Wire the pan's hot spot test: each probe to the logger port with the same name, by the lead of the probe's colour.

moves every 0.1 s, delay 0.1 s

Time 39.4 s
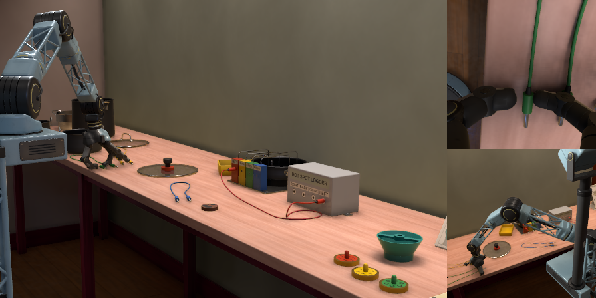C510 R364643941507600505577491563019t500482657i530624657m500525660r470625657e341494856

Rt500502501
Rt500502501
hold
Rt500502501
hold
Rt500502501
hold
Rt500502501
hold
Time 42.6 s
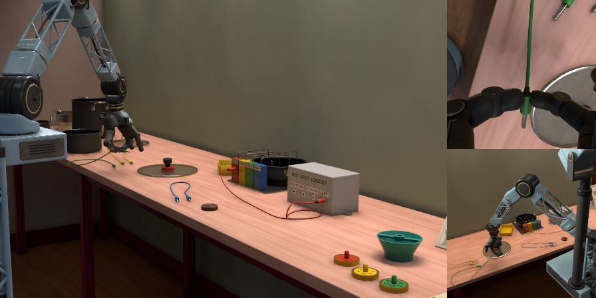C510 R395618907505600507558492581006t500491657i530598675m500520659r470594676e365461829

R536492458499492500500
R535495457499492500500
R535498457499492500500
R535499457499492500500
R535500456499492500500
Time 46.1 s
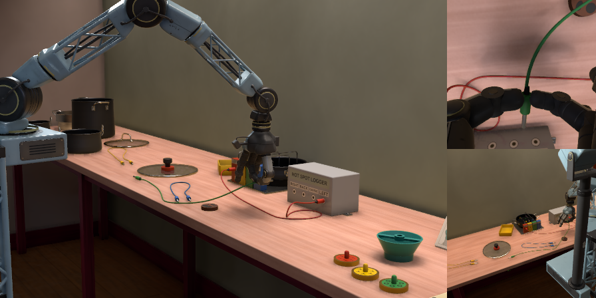C510 R533621763498600503455496589006t500491657i530597676m500520659r470594676e447487735

R540525513500494499500
R530525512500496499500
R519522509
R510514508500499498500
R503506504
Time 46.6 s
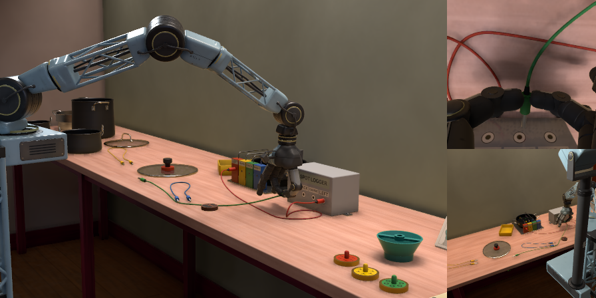C510 R550634768497600503447496585006t500491657i530597676m500520659r470594676e456506739

hold
hold
hold
hold
R506499500500499500500
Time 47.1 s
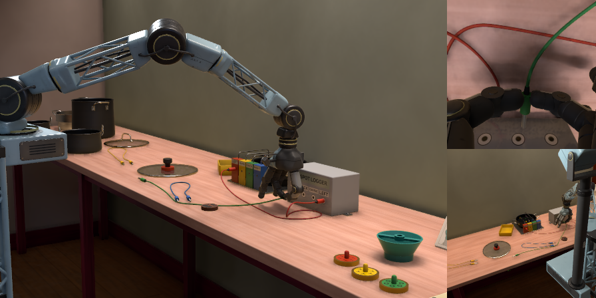C510 R550634769499600503447497585006t500491657i530597676m500520659r470594676e456505740

R511498501500498500500
R512499502500498500500
R510499504
R510498505500499500500
R509499506
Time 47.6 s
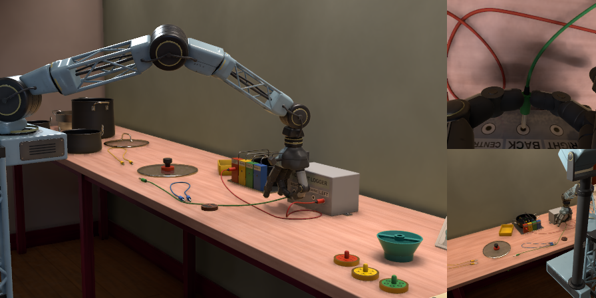C510 R556633770498600503445496583006t500491657i530597676m500520659r470594676e458511741

R508500505500498500500
R506499504500496499500
R505499503502495497500
R504500503503496496500
R502500501502498497500
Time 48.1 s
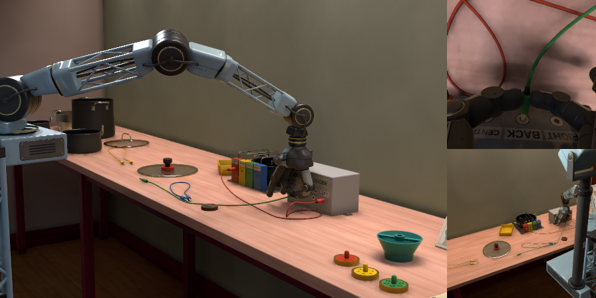C510 R559634772501600505440496580006t500491657i530597676m500520659r470594676e458513741

hold
hold
Rt500506496m500490496
Rt500502499m500497499
Rt500499500m500499500
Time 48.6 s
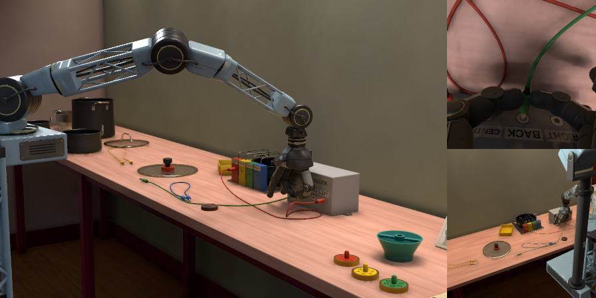C510 R559634772502600506439497580006t500490657i530597676m500520659r470594676e458513741

Rm500501500
Rt500499500
Rt500499499m500501499
Rt500496500i500503498m500502499r500504498
Rt500496500
R499500500500499500500i500505498r500505498
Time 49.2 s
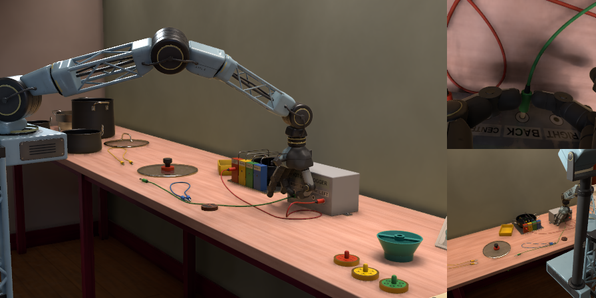C510 R559633772502600506439497579013t500486657i530599675m500523659r470597675e458512741

R493500499501499499500t500494501i500514492m500500501r500515492
R487500498502499498500t500494501i500516490m500499501r500518489
R487502497502499497500i500517488m500498501r500515490
R492505498502499497500t500497500i500511491m500498500r500511492
R497504499t500498500i500508493m500497500r500507495
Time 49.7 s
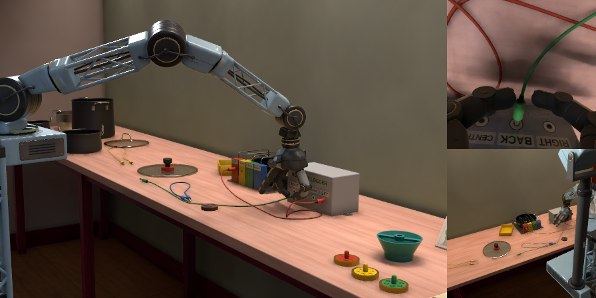C510 R555635772506599509438497578018t500480658i530620661m500522660r470616663e456506737

Ri500505496r500505497
R499500500i500503497m500498500r500504497
Ri500505496r500504497
hold
hold
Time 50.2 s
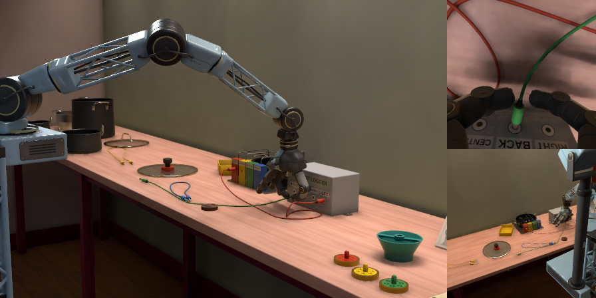C510 R555635772506599509438497578017t500479658i530624657m500519660r470624657e456506736

Rt500503500m500497500
Rt500504500m500495500
Rt500504500
Rt500504500m500495500
Rt500503500m500495500
Rt500503500m500495500
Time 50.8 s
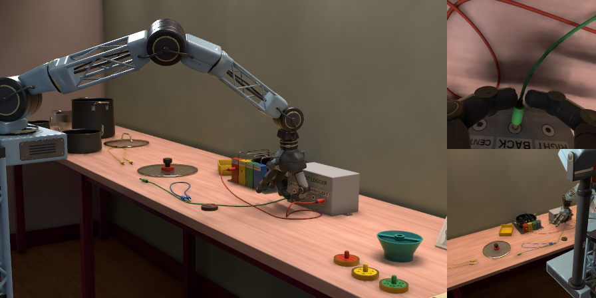C510 R555635772506599509438497578005t500484658i530624657m500513660r470625657e456506736

Rt500504500m500495500
Rt500499500m500495500
Rt500502498i500499501m500495497r500499501
Rt500508495i500495504m500487492r500494505
Rt500514492i500493506m500480487r500493506
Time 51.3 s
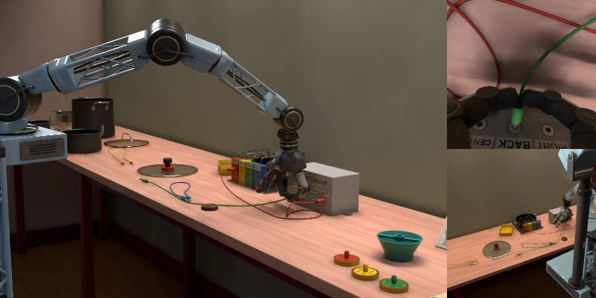C510 R555635772506599509438497578001t500485658i530623658m500509660r470623658e456506736

Rt500515491i500493506m500478485r500492506
R503499502i500492506r500492506
R508499505i500492506m500478485r500492506
R511500507t500515491i500492506m500477484r500492505
R513499509i500492505r500492505
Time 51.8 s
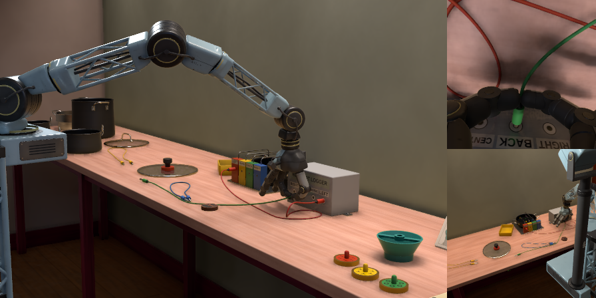C510 R557635773506599509438497578000t500487657i530612668m500509659r470611668e457508737

R514499510i500493504r500492505
R515499510r500492505
R515498510i500494503r500492505
Ri500494503r500494503
R513498510i500494503r500497501
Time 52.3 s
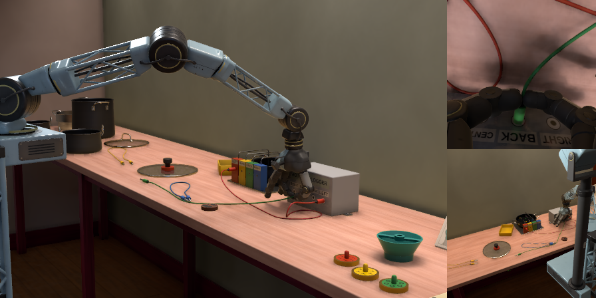C510 R559635773506599509438497578000t500489656i530601673m500511659r470599675e458511739

Rt500513492i500495502
Ri500496502r500498501
R511498509t500511493i500499500m500478486r500501499
R508498507t500502498i500512493m500490494r500512493
R505498505t500492501i500524485m500505500r500523485
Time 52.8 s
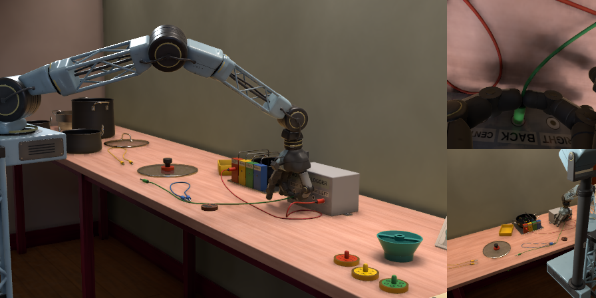C510 R558635774507599509438497578000t500488656i530599674m500511659r470600674e457510738

R502498503t500488502i500521487m500511501r500522485
R497494499t500488502i500514490m500512502
R490486494t500489502i500508493m500508501r500508494
R483476493500498501500t500494501m500503500
R477466499500496501500t500499500r500503498
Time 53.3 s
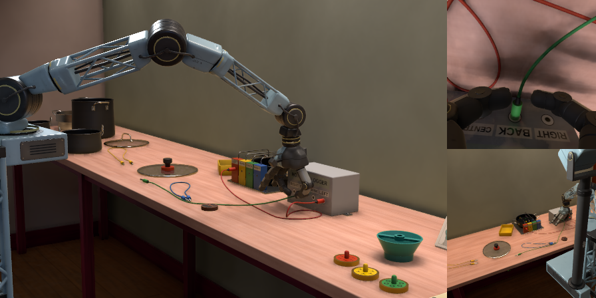C510 R555630773506599509437497577024t500474658i530623658m500522660r470624658e455503736

R471466511499493501500t500502500m500499500
R463474524499490501500
R458484532499487502500
R457489535499486502500
R457492535500485502500
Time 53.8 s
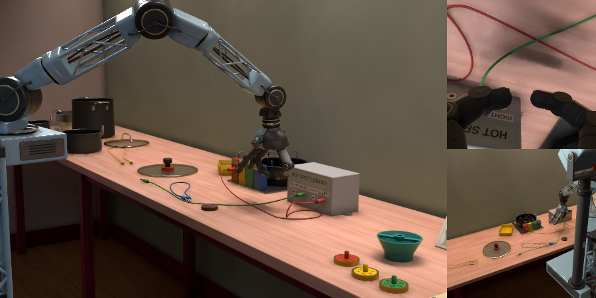C510 R535618784504600509423497564022t500476658i530624657m500521660r470625657e445484738

R456494535500485501500
R456496534499486501500
R456497536499486501500
R456498535499486502500
R457499534499486502500
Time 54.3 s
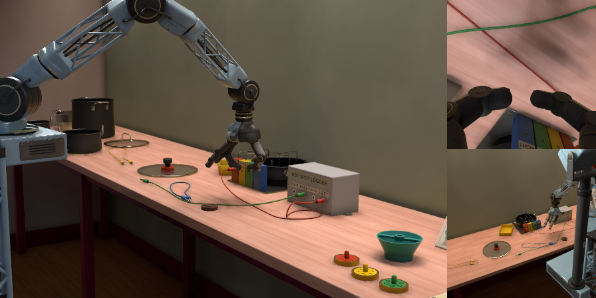C510 R512615802501600508409497541022t500476658i530624657m500521660r470625657e439474744

R457500535499485501500
R456500535499485501500
R456499534499486501500
R457499534499486501500
R456500535500486501500
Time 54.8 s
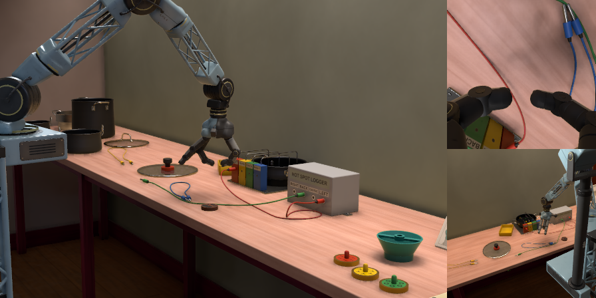C510 R489615820498600506401497516022t500476658i530624657m500521660r470625657e433468753

R456500535499486501500
R457499534499485500500
R456500535499485500500
R456501534499486501500
R456500534499486501500
